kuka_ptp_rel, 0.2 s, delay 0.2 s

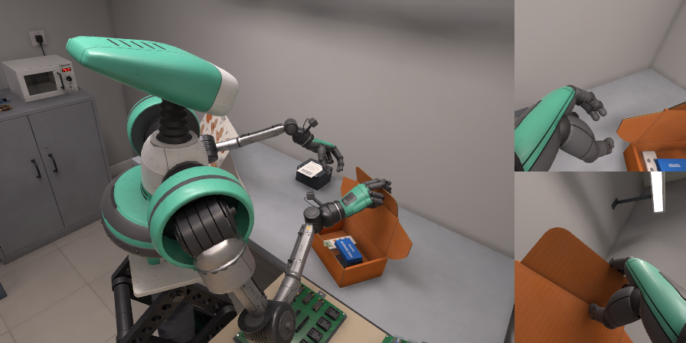R joints 23 18 -43 101 -76 -51 88, 598 -86 245, 94 -13 -33, 33 -5 94, 45, tips 15 30 124, 23 101 124, 6 80 125, -10 40 65, -21 39 59. L joints 36 36 -23 94 57 -57 45, 604 155 204, 10 -69 -72, -99 -15 0, 36, tips 15 -22 124, 24 -72 125, 6 -72 125, -10 -40 66, -21 -39 60. Torso joints 322. Base. Camera -92 -680 843, 36 77 -54, 92 -39 5

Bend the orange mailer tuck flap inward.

R: PTP_REL {A1 0.41, A2 0.63, A3 -1.85, A4 -2.30, A5 -5.96, A6 -2.40, A7 5.63}
R: GRIP(3.9)
R: SET_thumb({thumb_x 0.0, thumb_y -1.1, thumb_z 1.1})
R: SET_index({index_x -1.0, index_y -1.2, index_z -0.8})
R: SET_ring({ring_x -0.1, ring_y -0.2, ring_z -2.3})
R: SET_little({little_x 0.8, little_y 0.4, little_z -1.0})
L: PTP_REL {A1 -0.20, A2 0.16, A3 0.10, A4 0.39, A5 -0.03, A6 -0.02, A7 0.16}
L: GRIP(35.9)
